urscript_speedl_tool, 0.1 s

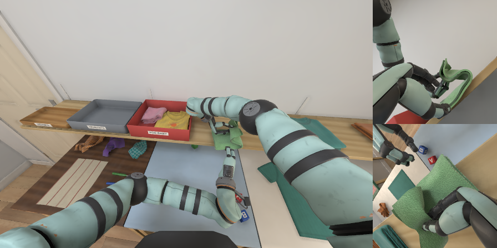R 209 401 430, 99 2 -11, -3 99 -12, 2, tips 13 26 105, 18 41 105, 7 41 104. L 174 444 311, 19 48 86, -10 88 -47, 36, tips 13 -15 104, 18 -64 105, 4 -64 105. Base. Head 0 40. Camera 793, 0 65 76, 100 0 0

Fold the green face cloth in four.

speedl(in_tool([0.000, 0.000, 0.000, 0.00, 0.00, 0.00]), a=5) # right
rq_move(182) # right
set_thumb([-0.001, -0.128, 0.020]) # right
set_index([-0.001, 0.087, -0.009]) # right
set_middle([0.009, 0.095, 0.009]) # right
speedl(in_tool([0.000, 0.000, 0.000, 0.00, 0.00, 0.00]), a=5) # left
rq_move(142) # left
set_thumb([0.000, 0.000, 0.000]) # left
set_index([0.000, 0.000, 0.000]) # left
set_middle([0.000, 0.000, 0.000]) # left
set_base([0.000, 0.000, 0.00])
set_head([0.00, 0.00])
